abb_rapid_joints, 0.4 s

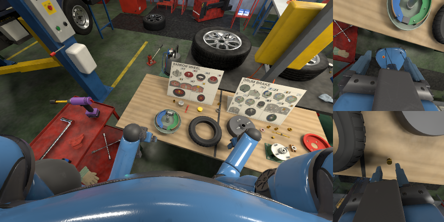R joints 41 -1 98 0 -97 -44, 345 -445 61, 0 0 -100, 5 -100 0, 39. L joints -20 -17 142 0 -109 9, 333 123 220, 25 -9 -96, -19 -98 5, 94. Torso joints 840. Base. Camera 99 3 892, 53 2 -85, 3 -100 0
T_ROB_R: MoveAbsJ [40.9,-0.8,98.1,0.0,-97.4,-43.6], vmax, fine, tool0;
T_ROB_R: g_MoveTo 39.1;
T_ROB_L: MoveAbsJ [-19.9,-17.3,141.5,0.2,-109.0,9.3], vmax, fine, tool0;
T_ROB_L: g_MoveTo 94.0;
Set_torso [840.4];
Set_base [0.0,0.0,0.0];

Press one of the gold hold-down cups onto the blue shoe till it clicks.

T_ROB_R: MoveAbsJ [41.1,-0.8,97.0,0.0,-96.4,-43.9], vmax, fine, tool0;
